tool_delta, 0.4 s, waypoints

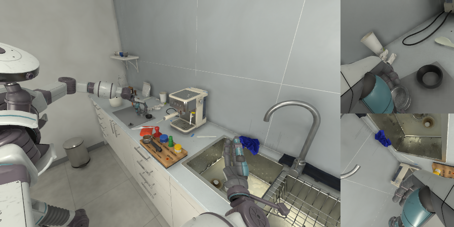R 220 372 465, 10 -70 70, 3 71 70, 36, tips 21 30 153, 34 86 155, 9 86 155. L -317 655 1358, 0 100 0, -70 0 -72, 62, tips 21 -17 153, 34 -100 155, 9 -98 154. Base. Camera 696, -2 45 89, 100 5 0

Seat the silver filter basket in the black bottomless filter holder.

R500500500t500500500m500500500 L499499510500500500487t500494500i500508500m500508500 B500500500
